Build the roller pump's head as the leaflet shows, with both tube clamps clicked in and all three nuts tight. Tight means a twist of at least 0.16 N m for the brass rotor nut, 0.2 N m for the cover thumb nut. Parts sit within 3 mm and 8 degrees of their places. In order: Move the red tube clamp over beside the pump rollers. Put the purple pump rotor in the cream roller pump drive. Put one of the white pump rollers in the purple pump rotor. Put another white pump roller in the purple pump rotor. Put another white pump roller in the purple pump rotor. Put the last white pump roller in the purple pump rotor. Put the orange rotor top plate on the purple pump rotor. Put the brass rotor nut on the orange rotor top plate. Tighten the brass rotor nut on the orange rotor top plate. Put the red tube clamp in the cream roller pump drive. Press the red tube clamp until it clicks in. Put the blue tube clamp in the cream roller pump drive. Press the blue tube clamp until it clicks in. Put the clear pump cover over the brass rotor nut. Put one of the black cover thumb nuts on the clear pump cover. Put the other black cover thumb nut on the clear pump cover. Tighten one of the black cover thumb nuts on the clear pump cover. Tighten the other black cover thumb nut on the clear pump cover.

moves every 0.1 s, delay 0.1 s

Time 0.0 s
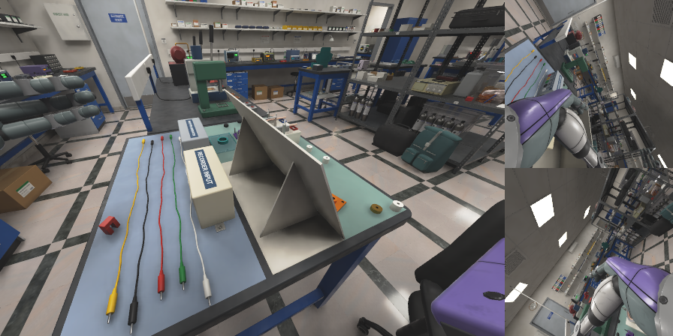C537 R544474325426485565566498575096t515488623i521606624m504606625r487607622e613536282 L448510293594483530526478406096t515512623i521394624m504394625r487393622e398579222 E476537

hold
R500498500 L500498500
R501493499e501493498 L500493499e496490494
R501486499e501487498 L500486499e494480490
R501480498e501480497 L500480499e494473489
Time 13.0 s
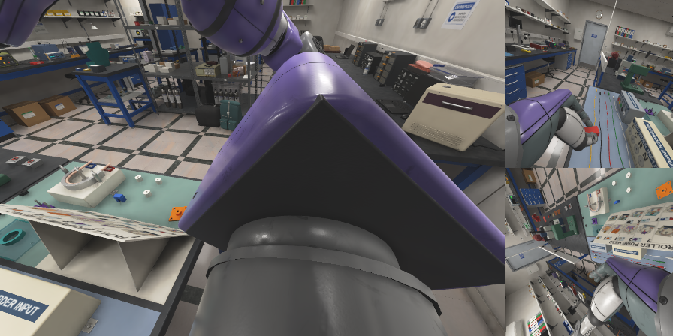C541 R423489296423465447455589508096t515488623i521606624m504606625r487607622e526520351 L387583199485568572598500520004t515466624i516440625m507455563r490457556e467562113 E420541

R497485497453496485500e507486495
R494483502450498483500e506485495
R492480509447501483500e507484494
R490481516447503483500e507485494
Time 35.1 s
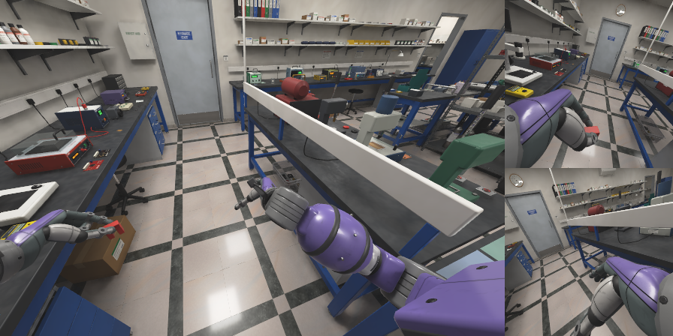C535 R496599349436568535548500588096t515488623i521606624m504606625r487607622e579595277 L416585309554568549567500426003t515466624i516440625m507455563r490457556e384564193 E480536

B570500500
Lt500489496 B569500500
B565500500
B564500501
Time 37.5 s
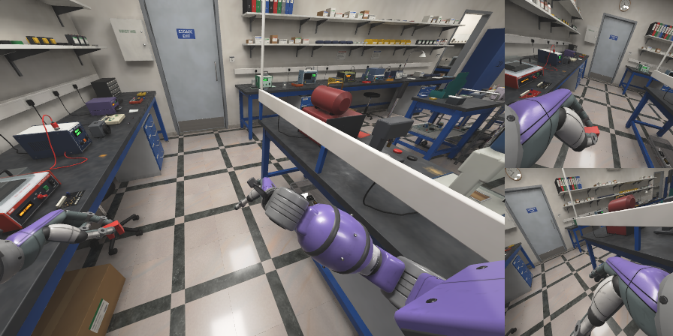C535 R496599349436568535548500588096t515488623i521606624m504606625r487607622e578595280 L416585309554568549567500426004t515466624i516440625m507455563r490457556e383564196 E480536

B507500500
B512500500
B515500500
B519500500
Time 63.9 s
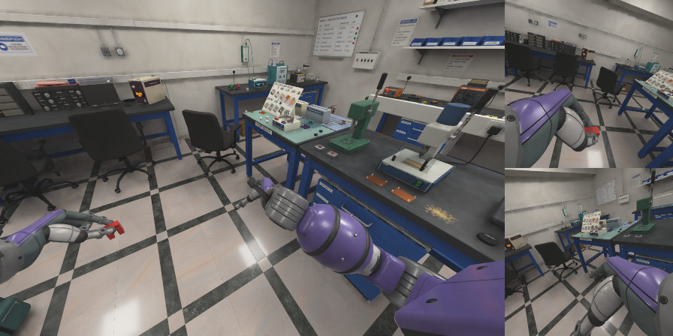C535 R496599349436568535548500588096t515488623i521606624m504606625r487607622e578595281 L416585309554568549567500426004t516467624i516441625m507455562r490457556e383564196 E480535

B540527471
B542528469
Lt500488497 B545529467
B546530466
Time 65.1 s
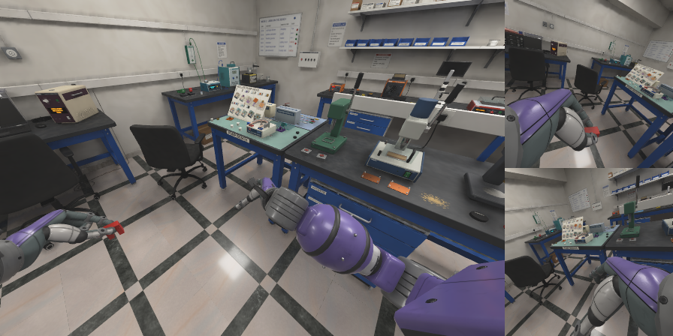C535 R496599349436568535548500588096t515488623i521606624m504606625r487607622e580595280 L416585309554568549567500426004t515467624i516441625m507455562r490457556e386564193 E480535

B559538456
B560539456
B560539457
B560539457
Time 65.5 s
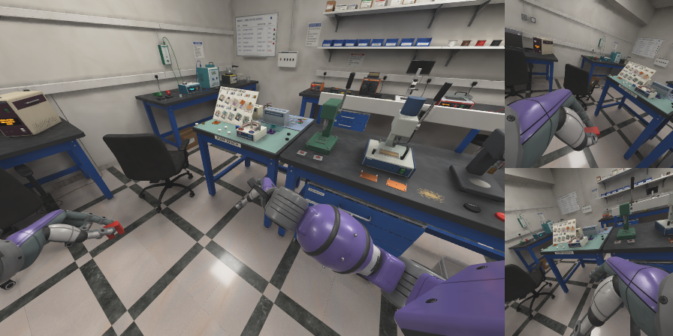C535 R496599349436568535548500588096t515488623i521606624m504606625r487607622e581595279 L416585309554568549567500426004t515467624i516441625m507455562r490457556e387564192 E480535

B562540455
B563540454
B563540454
B563540454
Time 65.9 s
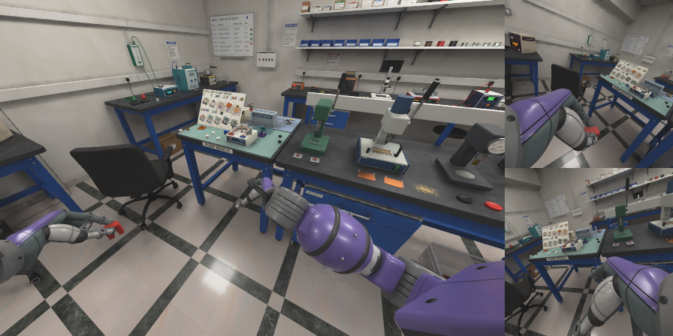C535 R496599349436568535548500588096t515488623i521606624m504606625r487607622e580595280 L416585309554568549567500426004t515467624i516441625m507455562r490457556e387564192 E480535

Lt502488496 B562540455
B562540455
B562540455
B562540454
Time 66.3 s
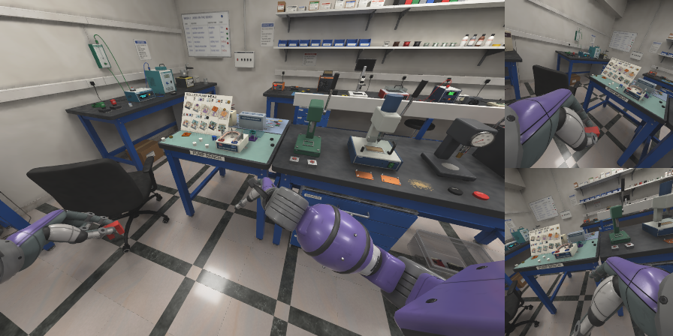C535 R496599349436568535548500588096t515488623i521606624m504606625r487607622e578595281 L416585309554568549567500426004t515467624i516441625m507455562r490457556e383564197 E480535

B562540455
B561539456
B561539456
B560539456
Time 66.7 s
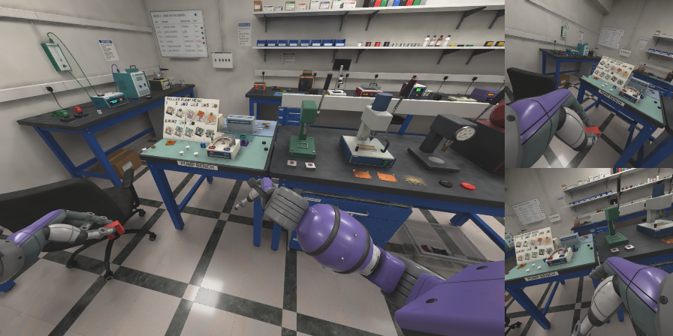C535 R496599349436568535548500588096t515488623i521606624m504606625r487607622e578595281 L416585309554568549567500426004t515467624i516441625m507455562r490457556e383564197 E480535

B558538457
B558538457
B555536459
B555536460
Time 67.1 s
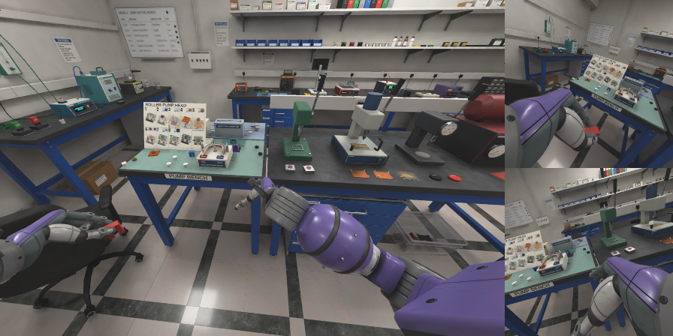C535 R496599349436568535548500588096t515488623i521606624m504606625r487607622e580595280 L416585309554568549567500426004t515467624i516441625m507455562r490457556e386564193 E480536

B553535461
B552534462
B550533463
B549532464
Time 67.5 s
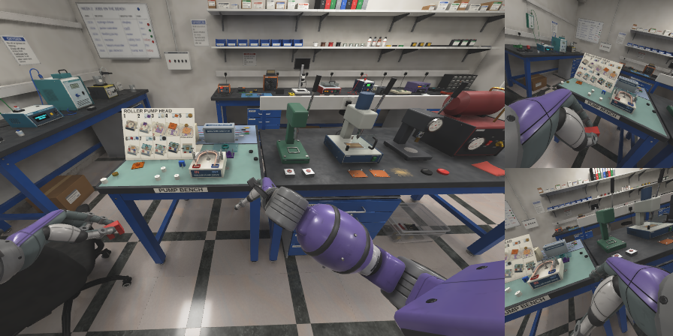C535 R496599349436568535548500588096t515488623i521606624m504606625r487607622e580595280 L416585309554568549567500426004t515467624i516441625m507455562r490457556e386564193 E480536

B547531466
B545530467
B543529468
B541527470
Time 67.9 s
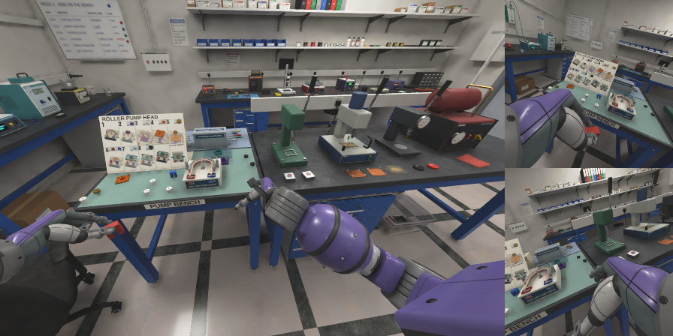C535 R496599349436568535548500588096t515488623i521606624m504606625r487607622e578595280 L416585309554568549567500426004t515467624i516441625m507455562r490457556e383564196 E480536

B540526471
B537525473
B535524474
B533522475
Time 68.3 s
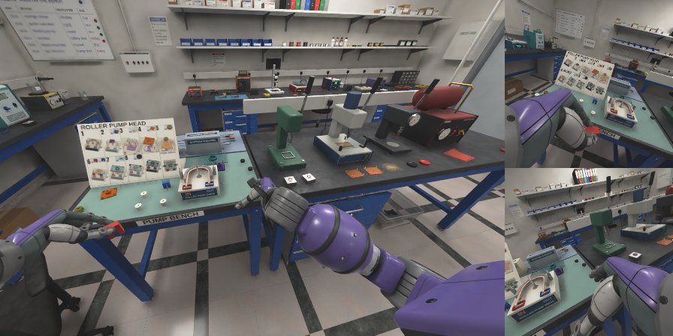C535 R496599349436568535548500588096t515488623i521606624m504606625r487607622e579595280 L416585309554568549567500426004t515467624i516441625m507455562r490457556e385564194 E480536

B531520477
B528519479
B526518482
B523516483
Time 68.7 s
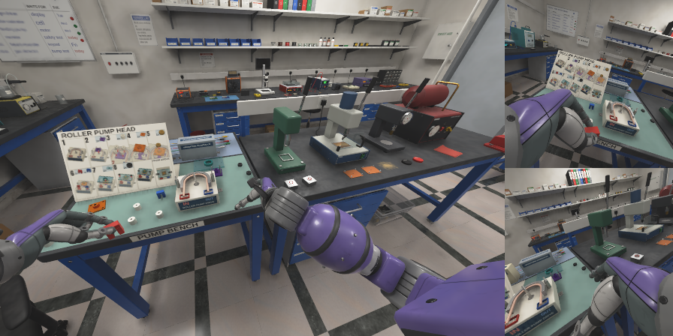C535 R496599349436568535548500588096t515488623i521606624m504606625r487607622e579595280 L416585309554568549567500426004t515467624i516441625m507455562r490457556e385564194 E480536

B520514485
B518512486
B516510488
B513509491
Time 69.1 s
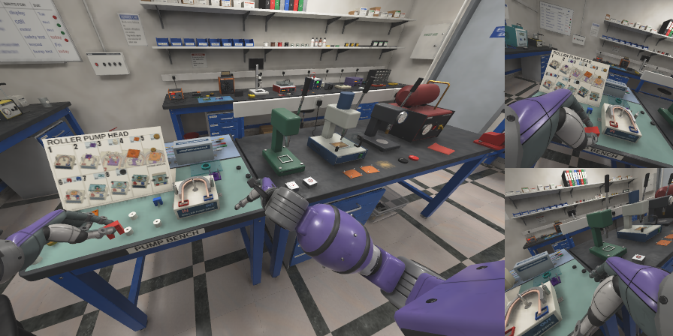C535 R496599349436568535548500588096t515488623i521606624m504606625r487607622e579595280 L416585309554568549567500426004t515467624i516441625m507455562r490457556e384564195 E480536

B510507493
B507505494
B505503496
hold
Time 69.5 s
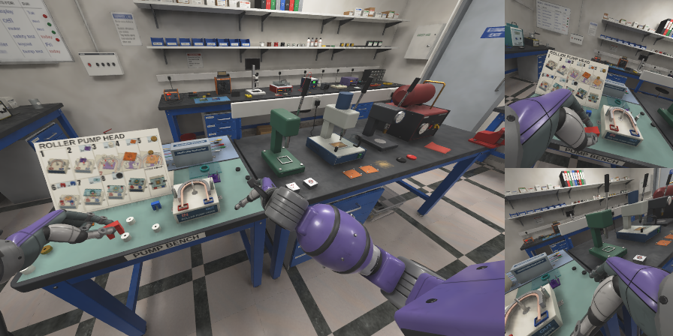C535 R496599349436568535548500588096t515488623i521606624m504606625r487607622e578595280 L416585309554568549567500426004t515467624i516441625m507455562r490457556e383564196 E480536

hold
hold
E501500
E514504
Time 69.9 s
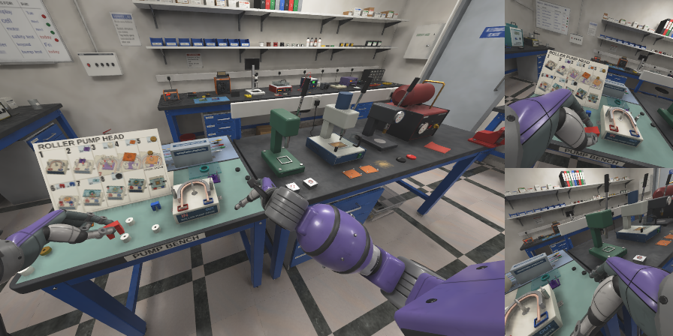C535 R496599349436568535548500588096t515488623i521606624m504606625r487607622e578595281 L416585309554568549567500426004t515467624i516441625m507455562r490457556e383564196 E480536

E540512
E566519
E578523
E566519
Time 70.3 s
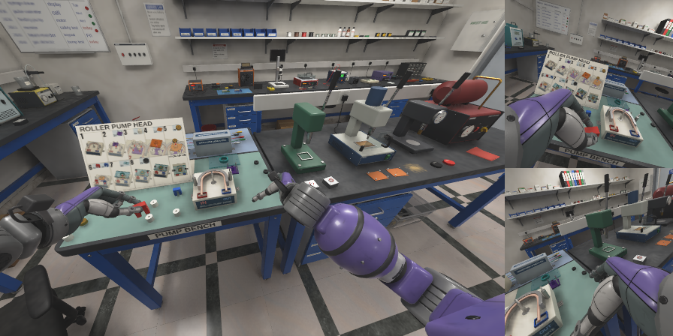C538 R516598349442568545562500579096t515488623i521606624m504606625r487607622e586594267 L431584322562568539554500416004t515467624i516441625m507455562r490457556e379563216 E489538

hold
hold
hold
hold
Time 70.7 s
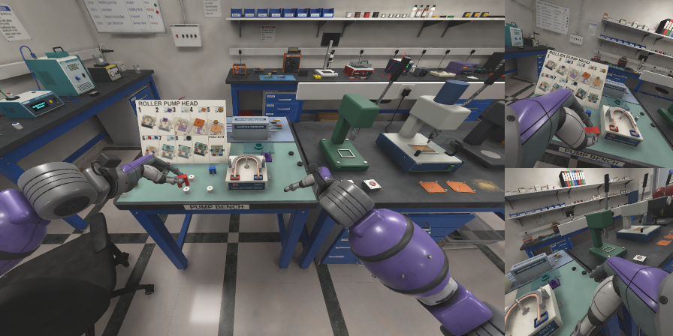C541 R538597344451568555575500566096t515488623i521606624m504606625r487607622e591593251 L449583334568568527537500407004t515467624i516441625m507455562r490457556e379562239 E500541

hold
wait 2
B504500500
B514501500
B528503500
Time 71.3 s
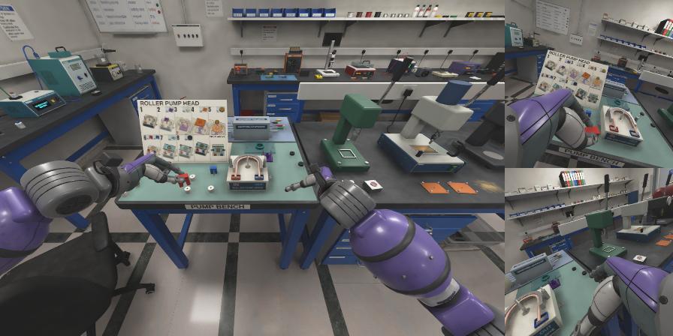C541 R538596344452568555575500566096t515488623i521606624m504606625r487607622e591593252 L449582334568568528537501407004t515467624i516441625m507455562r490457556e379562240 E500541

B542504500
B553505499
B560505499
B562506499
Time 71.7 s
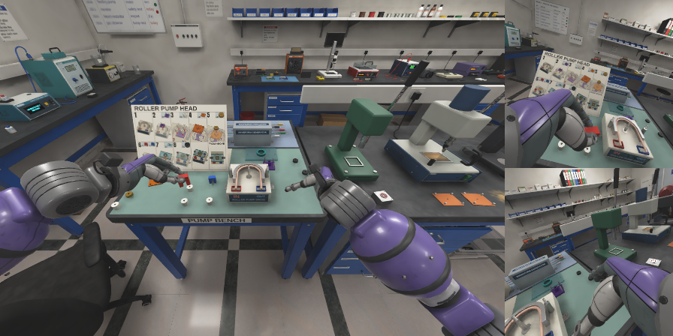C541 R538596344452568555575500566096t515488623i521606624m504606625r487607622e592593248 L449582334568568527537500407004t515467624i516441625m507455562r490457556e380562236 E500541

B560506500
B551505500
B542504500
B528502500
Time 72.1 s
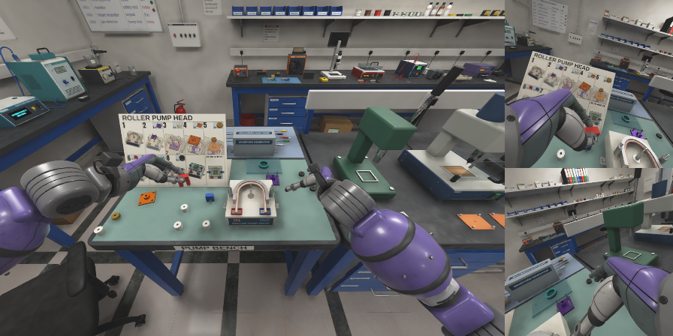C541 R538597344452568555575500566096t515488623i521606624m504606625r487607622e592593248 L450583333568568527537500407004t515467624i516441625m507455562r490457556e380562236 E500541

B514501500
hold
hold
hold
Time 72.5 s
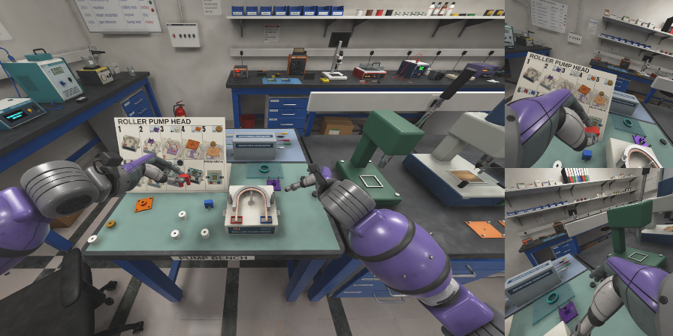C541 R538596344452568555575500566096t515488623i521606624m504606625r487607622e591593251 L450582334568568527537500407004t515467624i516441625m507455562r490457556e379562239 E500541

hold
hold
hold
hold
